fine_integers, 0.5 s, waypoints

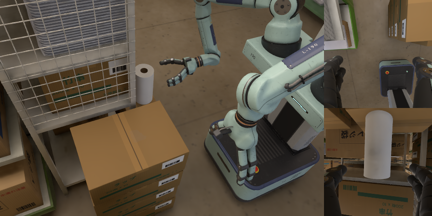R 460 -484 554, 95 -16 -25, 17 99 2, 144, tips 0 -84 177, 15 82 178, -15 83 178. L 613 235 904, 0 0 -100, 0 -100 0, 152, tips 0 92 177, 15 -91 178, -15 -91 178. Camera 1020 513 1633, -31 -55 -78, -91 41 7
45992,-48354,55363,1684,18211,-1019,14429,0,-8405,17685,1517,8240,17823,-1517,8307,17795,61333,23478,90448,31415,0,-6,15230,0,9205,17656,1517,-9063,17800,-1517,-9063,17800

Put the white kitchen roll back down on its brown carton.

45311,-48235,55608,1663,18160,-996,14482,0,-8453,17671,1517,8297,17806,-1517,8333,17778,61350,23467,90444,31416,0,1,15230,0,9205,17655,1517,-9064,17799,-1517,-9064,17799
